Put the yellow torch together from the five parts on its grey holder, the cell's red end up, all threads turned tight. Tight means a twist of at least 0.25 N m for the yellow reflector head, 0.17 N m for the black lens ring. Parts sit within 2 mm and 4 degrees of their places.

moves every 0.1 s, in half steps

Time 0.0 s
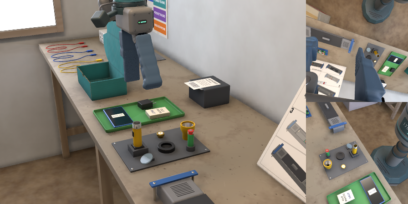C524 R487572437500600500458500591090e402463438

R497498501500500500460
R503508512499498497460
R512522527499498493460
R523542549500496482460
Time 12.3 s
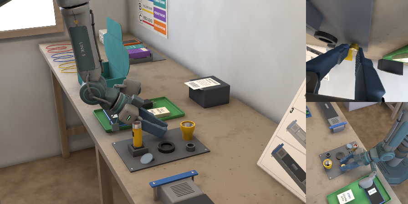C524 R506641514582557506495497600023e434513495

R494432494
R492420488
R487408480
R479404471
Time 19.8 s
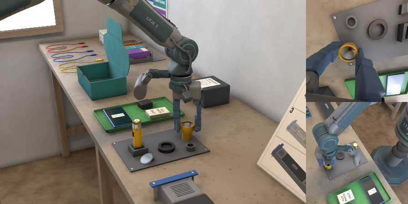C524 R517642509499600499401500512044e447519478

R498498498502500498495
hold
R498496498500500500500
hold
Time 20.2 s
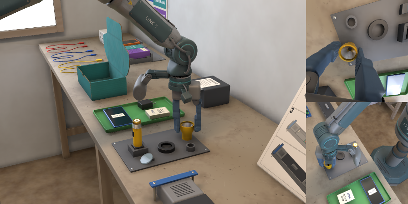C524 R517642509500600500401500512044e447519478

hold
R496478498
R492458497500496500500
R477444491500482500500
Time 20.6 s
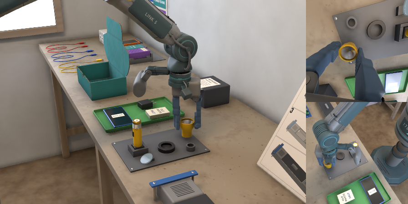C524 R516638508500600500401500511044e446515477

R460440482500466500500
R451436477500452500500
R444434475500442502500
R443438473500436502500
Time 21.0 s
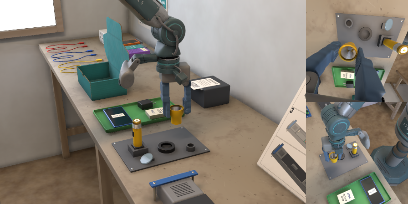C524 R507625504501600501403501477044e438500473

R441442472498436501500
R431450468497440501500
R419458465499446502500
R411472460499464502500
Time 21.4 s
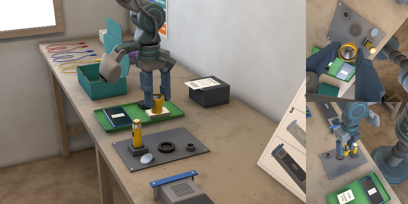C524 R493614498501600500422501437044e427485469

R412482459499484502500
R428492467
R448496476
R473500488
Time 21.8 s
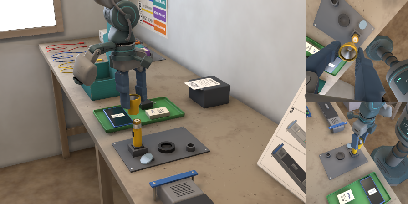C524 R478612491501600500427501432044e419476465

R490498496
hold
hold
R509502487
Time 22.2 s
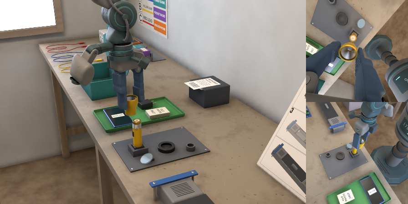C524 R477612490500600500427500432044e418476465

R519506477
R520508475
R514508483
R507506490
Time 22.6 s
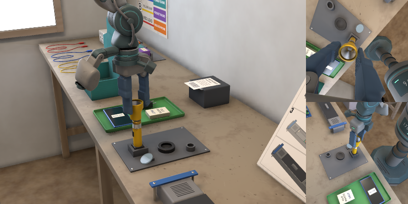C524 R481614486500600500427500432044e421478463

R500504497
R497506500
R497508500
R499508501
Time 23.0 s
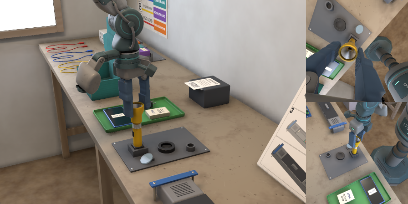C524 R481616485500600500427500432044e423479463

R499506501
R497504500
R499504499
R499502499
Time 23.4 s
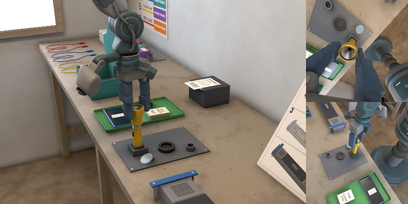C524 R481618486500600500427500432044e423480464

hold
hold
R497500500
R497502500
R497504500
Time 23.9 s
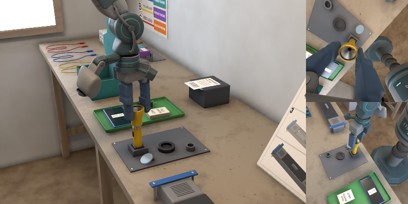C524 R481619486500600500427500432044e424480464

R497502500500508500500
R493500507500548500500
R491500516500592500500
R492500521500616500500
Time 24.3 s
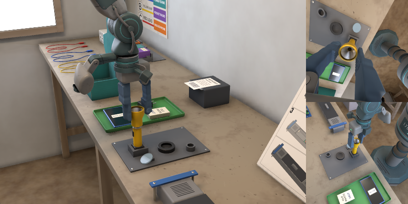C524 R480619487500600500413500451044e424480465

R497500523500620500500
R502500523500620500500
R507500522502620498500
R511500518501620498500
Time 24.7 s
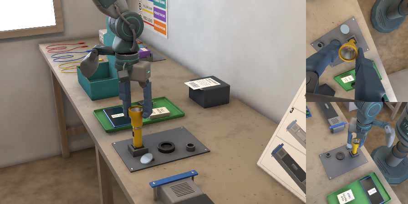C524 R480619492500600499412500547044e424481467

R515500515502620499500
R518500511502620499500
R520500507501620498500
R521500503501620498500
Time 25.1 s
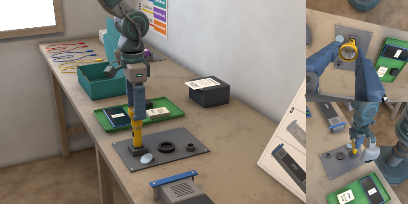C524 R484619495499600500481500598044e426483468

R523500498500620498500
R522500491500620498500
R519500487500620498500
R514500484499620498500
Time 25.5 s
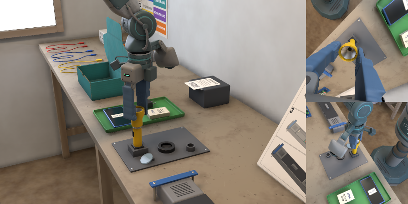C524 R489619493499600500564500577044e428485468

R510500481499620498500
R507500478498620499500
R502500477498620499500
R497500477498620500500
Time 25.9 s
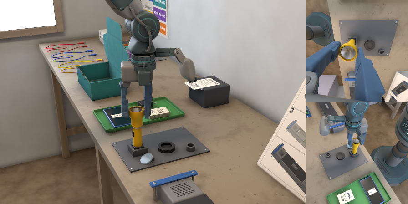C524 R491619489499600500600501499044e429485465

R492500478498620498500
R487500478498620500500
R483500484500612500500
R488500492500570500500
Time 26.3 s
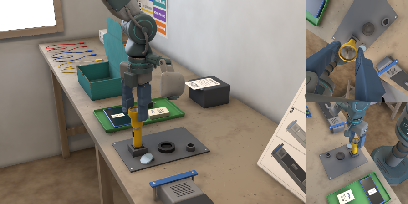C524 R489619485500600501564500423044e428484463

R493500496499526502500
hold
hold
R497500501500500500510
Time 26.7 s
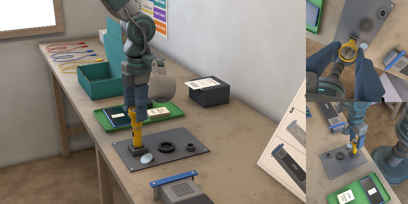C524 R488619485500600500555500416044e428483463

R497500501500500500508
hold
hold
R500496500500492500500
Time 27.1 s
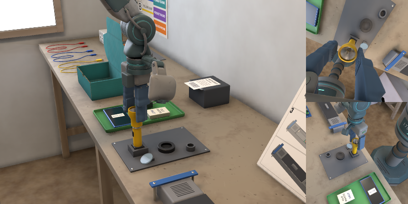C524 R488620485500600500555500416052e428484463

R507496504500454500500
R513494509501412498500
R514496515501392499500
R510496520500390500500
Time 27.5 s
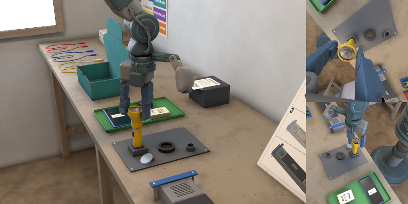C524 R490619487500600500590500457052e429485464

R504498522500388500500
R499498523502388500500
R493498522502390500500
R488498522502390500500
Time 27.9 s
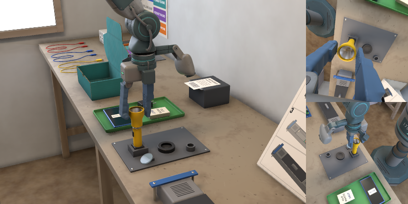C524 R491619492500600500593501537052e429486467

R485498520502388501500
R482496516501388498500
R477496511501390499500
R475498506501390502500
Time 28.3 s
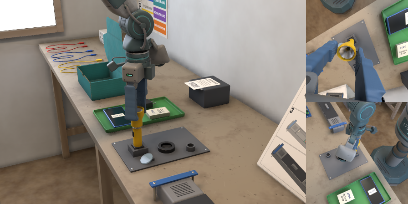C524 R487619495500600500535500594052e427485469

R475498501501390502500
R475498497502388502500
R476496492502388500500
R477498487500390500500
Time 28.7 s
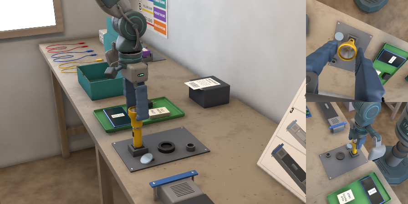C524 R482619495500600500445500583052e425483468

R480498483500390500500
R485498480499388502500
R488496476500388503500
R493498477501390502500
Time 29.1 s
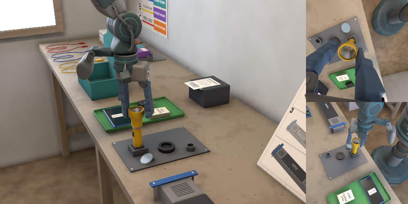C524 R479619490500600500401500515052e423481467

R498498476500390500500
R503498476500388500500
R508498477500388500500
R512498481500390500500
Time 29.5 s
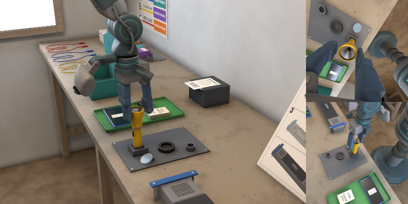C524 R480619486500600500416500445052e424480464

R514498485500390500500
R517498491500396500500
R511498495499434498500
R504498498499476498500
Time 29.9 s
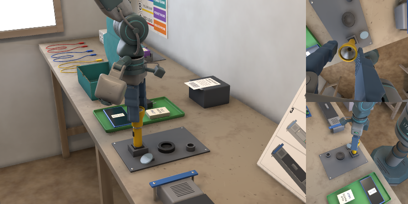C524 R484619484500600500472500404052e426481463

hold
hold
R498496501500502500488
hold
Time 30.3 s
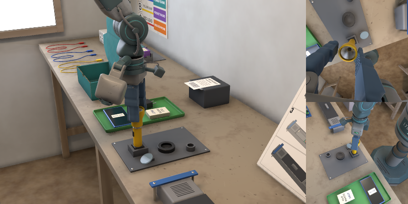C524 R483619484500600500472500404044e426481463

hold
R498498499
R496498499500508500500
R488498503500550500495
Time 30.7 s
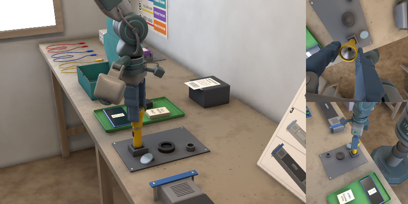C524 R483619484500600500465500406044e426481463

R484498509500594500500
R483498515500616500500
R484498519500620500500
R489500522500620500500
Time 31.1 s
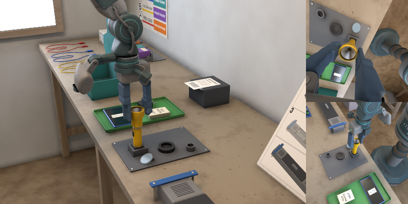C524 R480619487500600500406500465044e424480465

R495500522500618500500
R498500522500618500500
R503500522500620500500
R510498520502620500500
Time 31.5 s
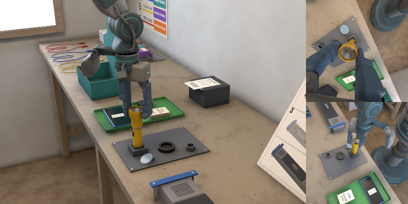C524 R480619492500600499409500541044e424481467

R514498516502620499500
R517498512502620499500
R519498508501618498500
R520498504501618498500
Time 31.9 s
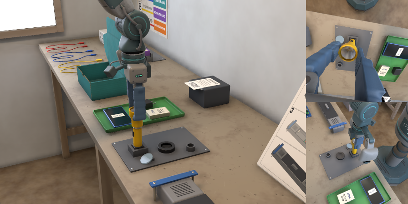C524 R484619495499600499485500599044e426484469

R521498499501620498500
R520498495500620498500
R518498489500620498500
R515498485499620498500
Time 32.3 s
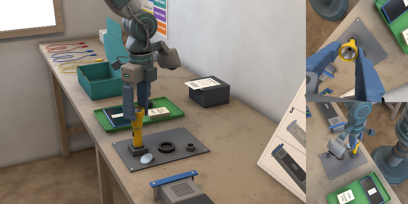C524 R489620493499600500568501573044e428486468

R511498482500618497500
R507498480500618497500
R503498477498620499500
R500498477498620499500
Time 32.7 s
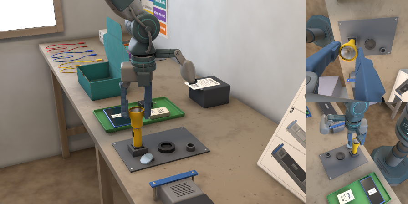C524 R491620489499600501600501493044e429486465

R493498478498618500500
R488498480498618498500
R484498483497612499500
R489498491497570500500
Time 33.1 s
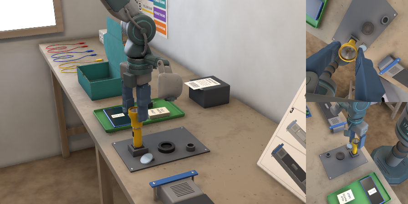C524 R488620485500600501562500422044e428484463

R496498496499526501500
R498498499
hold
R497498500498498499510
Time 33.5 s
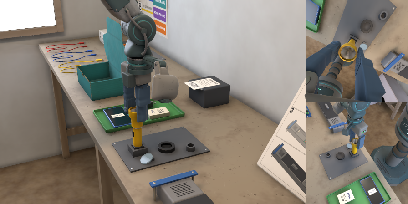C524 R488620485500600501559501419044e428484463

R497498500498500499508
hold
R498498499500500500500
R500498500500492500500
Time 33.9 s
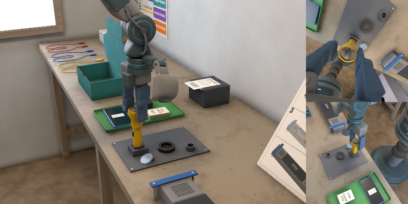C524 R488620485500600500559500420052e428484463

R506496505500450500500
R511496511500406500500
R513496518500384500500
R510498522502380499500
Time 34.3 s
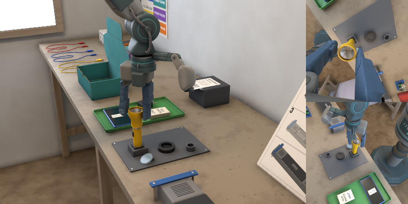C524 R491619488500600500597500476052e429485465

R503498525502380499500
R495498525502382500500
R490498523500382500500
R485498520500382500500
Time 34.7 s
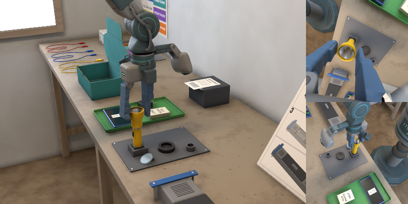C524 R490620493500600499580501560052e429486467

R480496518502380501500
R476496513503380500500
R474498508503382501500
R473498502501382502500
